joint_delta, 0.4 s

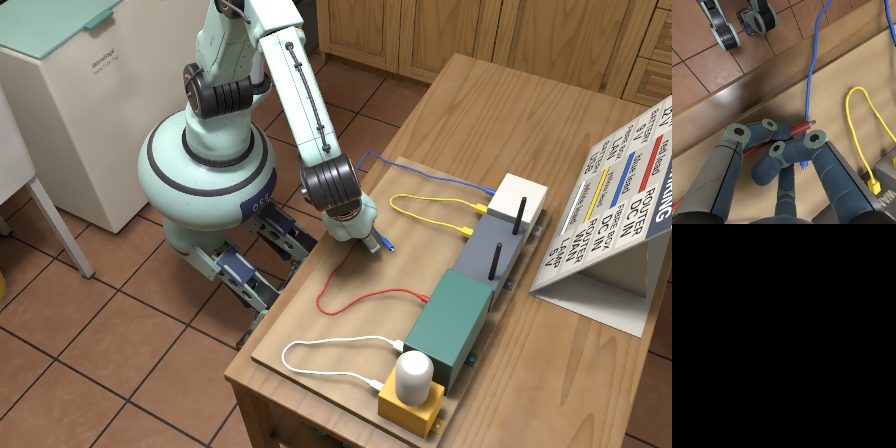R joints 32 15 102 26 70 -79, 385 -141 890, -4 39 -92, 83 52 19, 8, tips 0 0 137, -17 -10 95, -11 11 138. Torso joints 132. Base. Camera 767 -814 1825, -35 55 -76, 86 51 -3

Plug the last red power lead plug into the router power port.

R486456462470522687501t500511491i500500500m505490496
